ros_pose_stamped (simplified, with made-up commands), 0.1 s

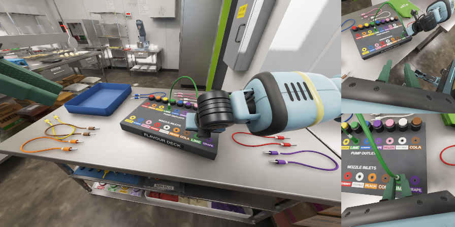R 531 -111 969, 56 -8 -83, -12 -99 1, 14. L 391 208 1197, 33 -61 -72, -88 -47 0, 32. Base. Head 0 37. Camera 214 0 1286, 80 0 -60, 0 -100 0
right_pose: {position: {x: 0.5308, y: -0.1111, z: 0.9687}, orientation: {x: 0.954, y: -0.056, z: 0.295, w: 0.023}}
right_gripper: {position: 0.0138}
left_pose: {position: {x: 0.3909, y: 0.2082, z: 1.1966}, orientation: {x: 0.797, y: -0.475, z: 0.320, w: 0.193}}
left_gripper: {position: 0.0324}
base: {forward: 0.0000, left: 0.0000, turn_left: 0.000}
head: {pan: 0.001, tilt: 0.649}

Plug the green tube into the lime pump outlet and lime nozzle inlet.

right_pose: {position: {x: 0.5304, y: -0.1106, z: 0.9620}, orientation: {x: 0.954, y: -0.056, z: 0.292, w: 0.022}}
right_gripper: {position: 0.0000}
left_pose: {position: {x: 0.3910, y: 0.2082, z: 1.1966}, orientation: {x: 0.797, y: -0.475, z: 0.320, w: 0.193}}
head: {pan: -0.002, tilt: 0.649}
